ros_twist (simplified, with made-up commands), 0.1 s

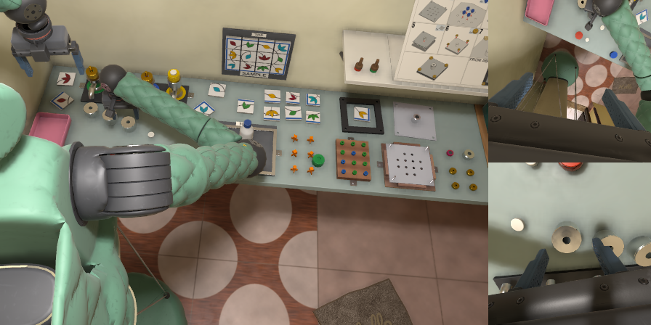R 636 -116 865, 0 0 -100, 6 100 0, 70. L 443 -37 1347, 0 0 -100, 0 -100 0, 110. Camera -303 -366 2200, 47 -10 -88, -11 -99 6

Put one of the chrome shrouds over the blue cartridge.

right_twist: {linear: {x: -0.010, y: 0.001, z: -0.004}, angular: {x: -0.02, y: 0.02, z: 0.09}}
right_gripper: {position: 0.070}
left_twist: {linear: {x: 0.004, y: 0.003, z: -0.001}, angular: {x: 0.00, y: 0.00, z: 0.00}}
left_gripper: {position: 0.110}
